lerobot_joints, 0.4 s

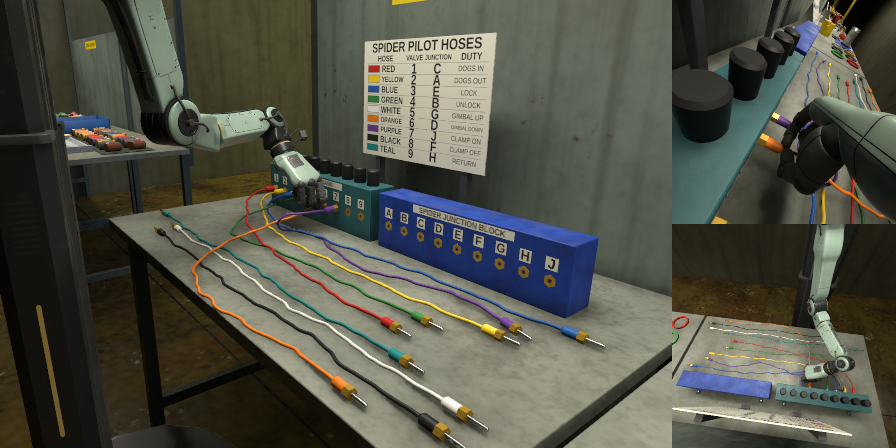R joints -39 8 83 -35 -97 115, 501 176 52, 16 9 -98, 25 -97 -5, 0, tips 19 51 128, 26 69 130, 8 54 76, -13 50 68. Torso joints 813. Base. Camera 62 -1089 415, 36 89 -29, 93 -38 0
{"j1.pos": -38.5, "j2.pos": 7.9, "j3.pos": 83.0, "j4.pos": -35.1, "j5.pos": -96.9, "j6.pos": 115.1, "grip.pos": 0, "thumb_x.pos": 19.2, "thumb_y.pos": 51.3, "thumb_z.pos": 128.3, "index_x.pos": 26.1, "index_y.pos": 68.6, "index_z.pos": 130.1, "middle_x.pos": 8.0, "middle_y.pos": 53.6, "middle_z.pos": 76.3, "ring_x.pos": -13.4, "ring_y.pos": 50.3, "ring_z.pos": 68.1, "t1.pos": 813.3, "forward.pos": 0.0, "left.pos": 0.0, "turn_left.pos": 0.0}

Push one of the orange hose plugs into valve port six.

{"j1.pos": -39.0, "j2.pos": 6.8, "j3.pos": 85.1, "j4.pos": -35.1, "j5.pos": -97.3, "j6.pos": 114.7, "grip.pos": 10, "thumb_x.pos": 22.2, "thumb_y.pos": 33.8, "thumb_z.pos": 129.1, "index_x.pos": 22.7, "index_y.pos": 78.4, "index_z.pos": 130.8, "middle_x.pos": 8.0, "middle_y.pos": 52.6, "middle_z.pos": 88.7, "ring_x.pos": -13.3, "ring_y.pos": 48.9, "ring_z.pos": 79.4, "t1.pos": 813.3, "forward.pos": 0.8, "left.pos": 0.0, "turn_left.pos": 0.0}
